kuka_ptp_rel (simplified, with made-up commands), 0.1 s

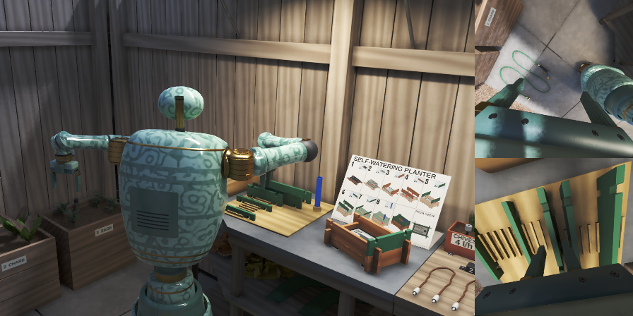R joints 106 47 -100 98 123 -100 16, 530 -248 92, -1 -1 -100, 91 -41 0, 32. L joints 91 19 90 122 54 123 -3, 175 574 100, 0 0 -100, 0 -100 0, 110. Torso joints 245. Base. Camera -1385 -632 813, 92 25 -29, 27 -96 3

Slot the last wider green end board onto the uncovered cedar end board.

; hold
